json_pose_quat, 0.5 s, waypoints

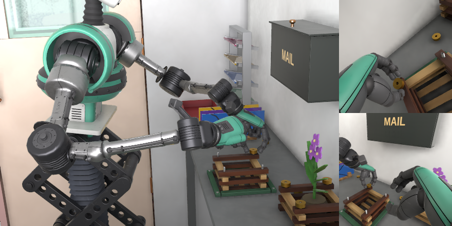R 454 -297 212, 7 70 -71, 84 34 43, 32, tips 15 23 125, 24 71 126, 6 70 125, -10 40 66, -22 39 59. L 547 -51 90, 0 0 -100, -100 -9 0, 28, tips 15 -25 124, 24 -68 125, 6 -69 126, -10 -40 62, -22 -39 56. Base. Camera 402 -1432 641, -8 95 -29, 100 8 -4
{"right": {"position": [0.454, -0.297, 0.212], "rotation": [0.153, -0.453, -0.805, -0.351], "gripper": 0.032, "thumb": [0.015, 0.023, 0.125], "index": [0.024, 0.071, 0.126], "middle": [0.006, 0.070, 0.125], "ring": [-0.010, 0.040, 0.066], "little": [-0.022, 0.039, 0.059]}, "left": {"position": [0.547, -0.051, 0.090], "rotation": [0.001, 0.739, -0.674, 0.002], "gripper": 0.028, "thumb": [0.015, -0.025, 0.124], "index": [0.024, -0.068, 0.125], "middle": [0.006, -0.069, 0.126], "ring": [-0.010, -0.040, 0.062], "little": [-0.022, -0.039, 0.056]}, "base": [0.000, 0.000, 0.000]}

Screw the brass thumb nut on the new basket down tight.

{"right": {"gripper": 0.033, "ring": [-0.010, 0.040, 0.065], "little": [-0.021, 0.039, 0.059]}, "left": {"position": [0.546, -0.051, 0.089], "rotation": [-0.001, 0.861, -0.508, -0.002], "gripper": 0.005, "thumb": [0.015, -0.032, 0.124], "index": [0.024, -0.062, 0.125], "middle": [0.006, -0.060, 0.125], "ring": [-0.010, -0.040, 0.066], "little": [-0.021, -0.039, 0.060]}}
